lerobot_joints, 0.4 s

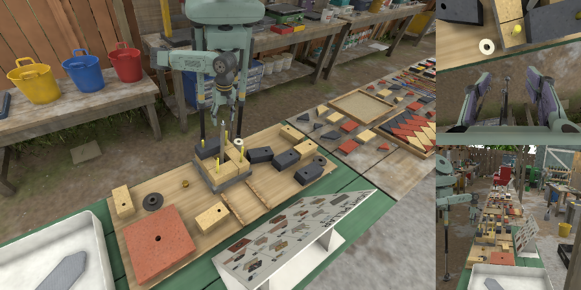R joints 75 105 -69 121 -66 99 40, 596 -67 170, 0 0 -100, 20 -98 0, 70. Torso joints 618. Base. Camera 1303 -182 715, -70 9 -70, 12 99 1
{"j1.pos": 74.5, "j2.pos": 105.4, "j3.pos": -68.9, "j4.pos": 121.1, "j5.pos": -65.9, "j6.pos": 99.0, "j7.pos": 39.9, "grip.pos": 58, "t1.pos": 617.7, "forward.pos": 0.0, "left.pos": 0.0, "turn_left.pos": 0.0}

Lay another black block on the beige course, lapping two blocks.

{"j1.pos": 56.6, "j2.pos": 102.7, "j3.pos": -72.9, "j4.pos": 114.9, "j5.pos": -70.9, "j6.pos": 99.5, "j7.pos": 5.5, "grip.pos": 58, "t1.pos": 617.1, "forward.pos": 0.1, "left.pos": -0.1, "turn_left.pos": 0.0}
